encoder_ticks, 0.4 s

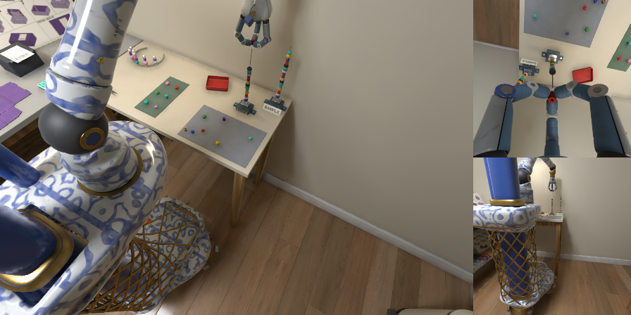R joints 7 37 -13 68 8 75 -90, 596 -138 1067, 0 0 -100, 33 95 0, 8, tips 0 -12 132, 11 6 131, -10 6 131. Torso joints 559. Base. Camera -58 -402 1479, 50 21 -84, 47 -88 6
2123,2473,1896,2824,2141,2904,1019,8,0,-12,132,11,6,131,-10,6,131,559,0,0,2048

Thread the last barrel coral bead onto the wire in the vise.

2123,2482,1900,2855,2142,2864,1018,0,0,-8,129,4,3,127,-4,2,127,559,0,0,2048
